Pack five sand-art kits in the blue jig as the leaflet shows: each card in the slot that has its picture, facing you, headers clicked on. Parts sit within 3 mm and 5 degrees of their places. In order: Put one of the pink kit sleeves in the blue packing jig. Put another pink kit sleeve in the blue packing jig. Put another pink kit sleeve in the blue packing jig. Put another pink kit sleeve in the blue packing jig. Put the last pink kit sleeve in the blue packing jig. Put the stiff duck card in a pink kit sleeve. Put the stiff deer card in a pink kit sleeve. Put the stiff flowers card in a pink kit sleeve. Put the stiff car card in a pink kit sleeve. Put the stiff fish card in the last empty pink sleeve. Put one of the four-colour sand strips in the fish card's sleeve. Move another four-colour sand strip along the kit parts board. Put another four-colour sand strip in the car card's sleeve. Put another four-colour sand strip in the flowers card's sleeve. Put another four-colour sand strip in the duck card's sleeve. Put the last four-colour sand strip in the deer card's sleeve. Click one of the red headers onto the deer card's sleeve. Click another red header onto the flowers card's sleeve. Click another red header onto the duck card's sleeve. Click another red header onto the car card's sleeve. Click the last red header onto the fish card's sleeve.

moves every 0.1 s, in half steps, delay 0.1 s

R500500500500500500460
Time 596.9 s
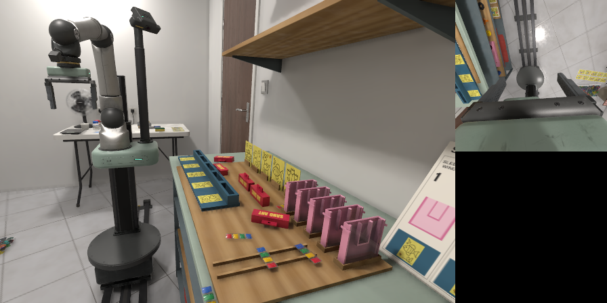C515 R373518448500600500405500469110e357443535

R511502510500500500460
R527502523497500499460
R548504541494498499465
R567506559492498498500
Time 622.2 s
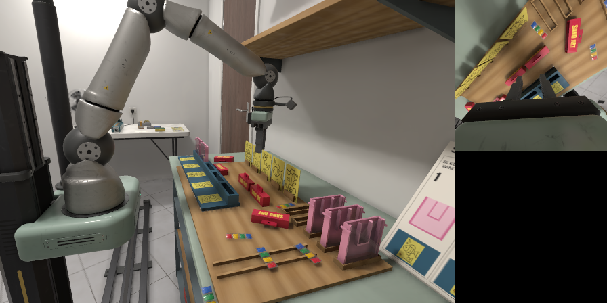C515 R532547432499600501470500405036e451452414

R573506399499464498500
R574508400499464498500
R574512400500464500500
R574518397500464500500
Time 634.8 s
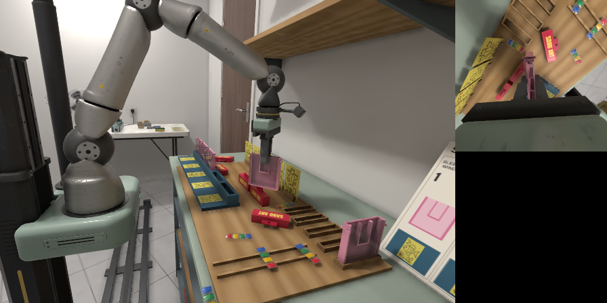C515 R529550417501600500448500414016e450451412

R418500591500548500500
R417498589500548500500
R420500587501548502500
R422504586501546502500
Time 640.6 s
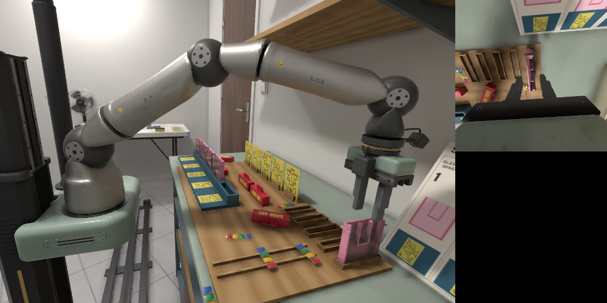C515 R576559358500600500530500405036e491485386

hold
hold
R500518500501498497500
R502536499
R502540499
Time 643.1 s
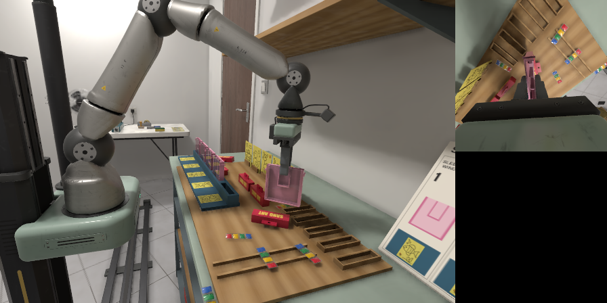C515 R538550394501600500452500412016e457454409

R412500585500554500500
R414502584498554501500
R416502580501552502500
R427508571501546502500
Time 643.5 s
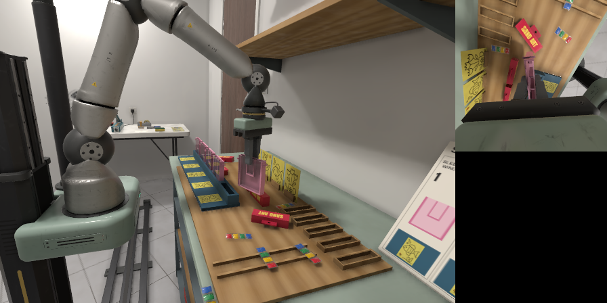C515 R519550413501600499420500440016e440447411

R436514560501540502500
R459522543500528500500
R478524521500514500500
R493516507
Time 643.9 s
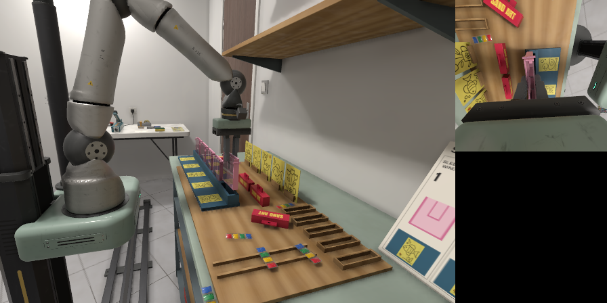C515 R505553427500600499406500465016e431445410

R498506501
hold
hold
R502502499502500499500
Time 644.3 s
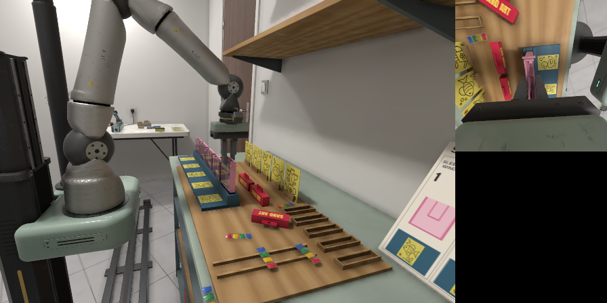C515 R504555428500600499406500467016e432445411

R504504500
R503510501503500501500
R500516500
R499526498500500500500
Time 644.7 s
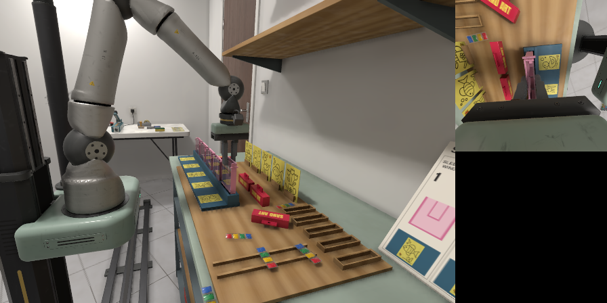C515 R505556428500600501405501467016e433445411

R499538498
R499550498
R499556498
R503502501500500500500
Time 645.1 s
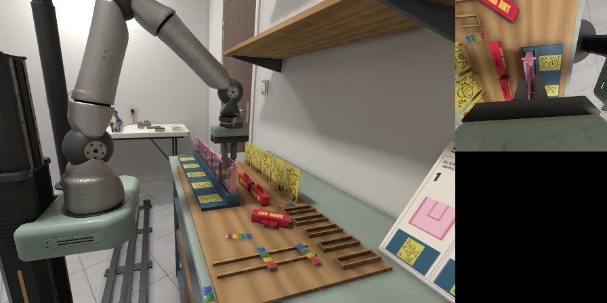C515 R505558428501600501405501467016e434445412

hold
hold
hold
hold
hold
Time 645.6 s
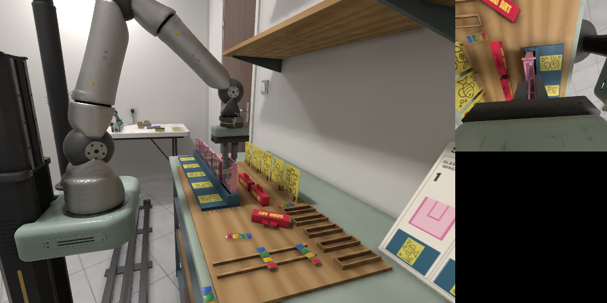C515 R505558428501600501405502467016e434445412

R497498499
R496492498499500503500
R496490498
R497494499
hold
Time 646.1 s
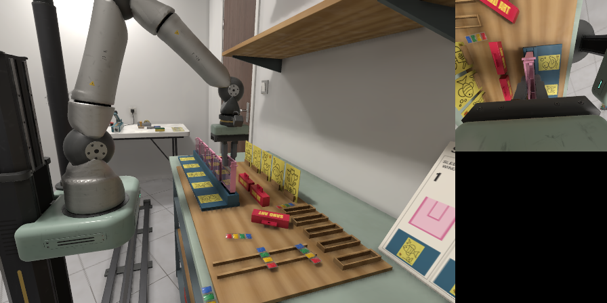C515 R504557427500600501405500467016e433445411

hold
hold
R500502500501498502500
R500506500
R502510499500498500500
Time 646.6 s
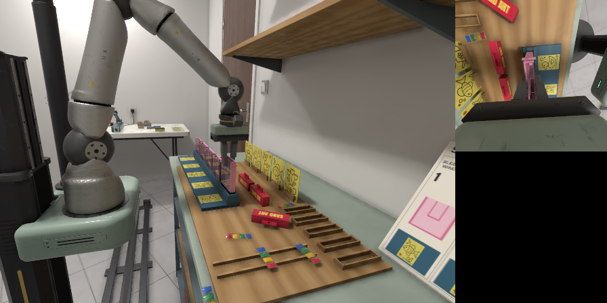C515 R504557427499600502406500467016e433445411

R500516500
R500524500
R500530500
R500530500
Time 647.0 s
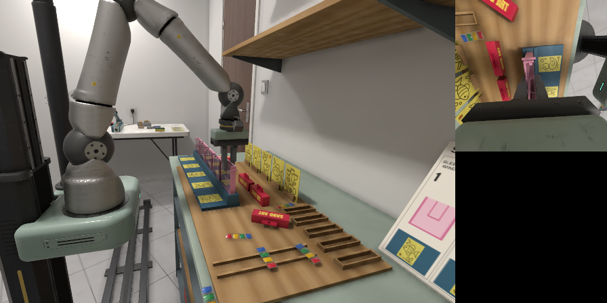C515 R504562427500600501406500466016e436446414

R500526500
R500514500
R500504500
hold
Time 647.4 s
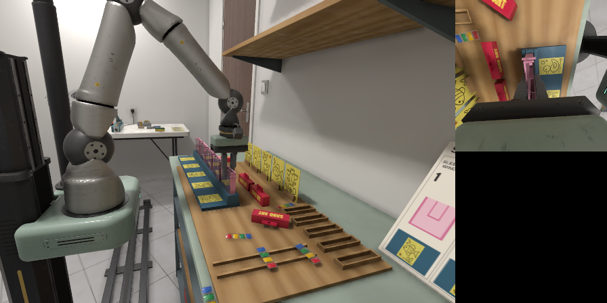C515 R504566427500600501406500466016e438447415

hold
R500502500502500499513
hold
hold
hold
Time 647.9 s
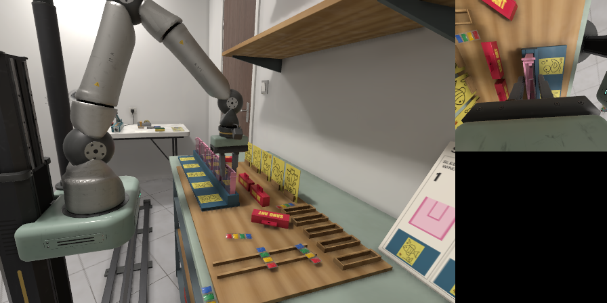C515 R504566427500600502406501466029e438447415

R500488500
R500468500
R502452506
R505442516
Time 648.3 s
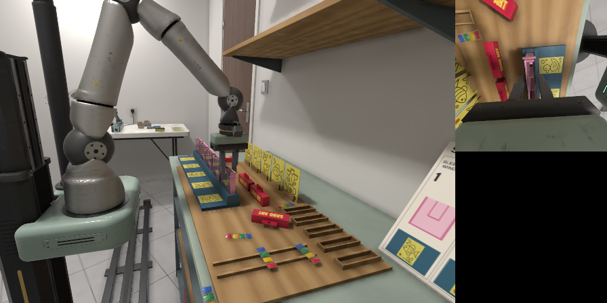C515 R504563427500600502406501466029e436446413

R513446535
R521460562
R530476588498500501500
R534488602498502501500
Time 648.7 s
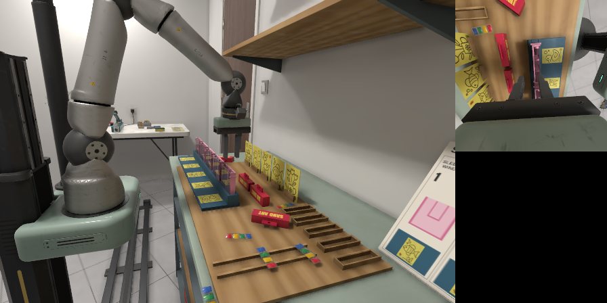C515 R507551435500600502406501466029e433445413

R536494608
R535498610500502500500
R537500612500502500492
R538500614
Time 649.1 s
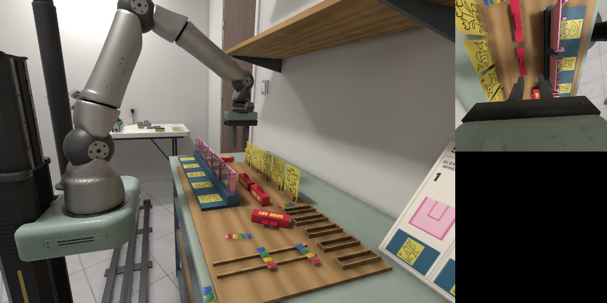C515 R515549459500600501405500468029e441451426

R538500611501502497500
R536502608
R533506600
R530514588
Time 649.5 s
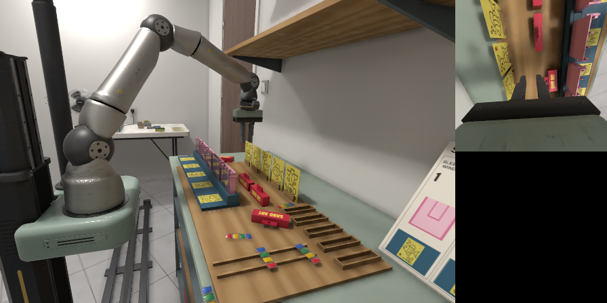C515 R524550487500600500405500469021e452464444

R522522564500502500500
R513528535
R504524514
R502510503
